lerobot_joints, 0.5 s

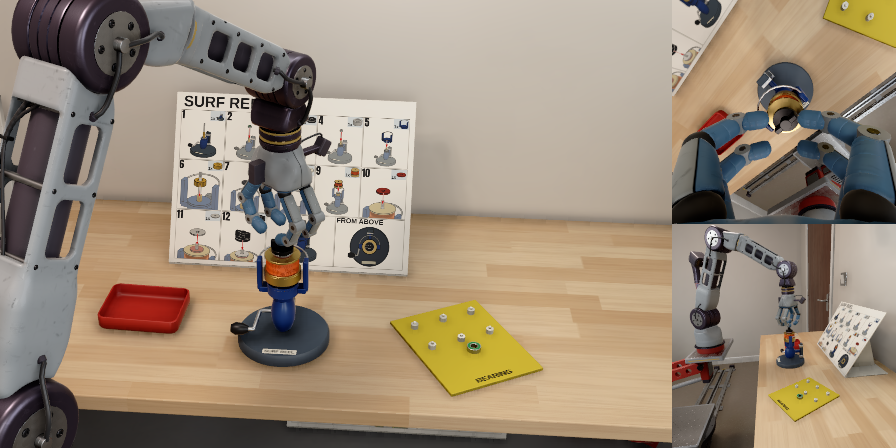R joints 29 20 101 1 60 103, 766 -254 191, 0 1 -100, -68 -73 -1, 28, tips 18 -22 131, 18 22 131, -18 22 131, -18 -22 130. Torso joints 334. Camera -517 -414 952, 87 5 -50, 7 -100 1
{"j1.pos": 29.2, "j2.pos": 19.8, "j3.pos": 100.8, "j4.pos": 0.6, "j5.pos": 59.5, "j6.pos": 103.5, "grip.pos": 22, "thumb_x.pos": 18.4, "thumb_y.pos": -22.0, "thumb_z.pos": 130.9, "index_x.pos": 18.4, "index_y.pos": 21.6, "index_z.pos": 130.5, "middle_x.pos": -18.4, "middle_y.pos": 21.6, "middle_z.pos": 130.5, "ring_x.pos": -18.4, "ring_y.pos": -22.3, "ring_z.pos": 130.5, "t1.pos": 333.8}

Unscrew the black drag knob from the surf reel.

{"j1.pos": 29.1, "j2.pos": 20.9, "j3.pos": 102.8, "j4.pos": 0.3, "j5.pos": 56.3, "j6.pos": 158.5, "grip.pos": 22, "thumb_x.pos": 18.4, "thumb_y.pos": -21.9, "thumb_z.pos": 130.9, "index_x.pos": 18.4, "index_y.pos": 21.8, "index_z.pos": 130.7, "middle_x.pos": -18.4, "middle_y.pos": 21.8, "middle_z.pos": 130.7, "ring_x.pos": -18.4, "ring_y.pos": -22.9, "ring_z.pos": 130.5, "t1.pos": 333.8}
